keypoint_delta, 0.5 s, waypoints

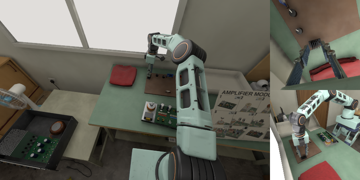R 120 631 689, 0 100 0, -34 0 -94, 40. Base. Camera 696, 0 78 63, 100 0 0

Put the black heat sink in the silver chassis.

R501519499498501501498501501 B500499500
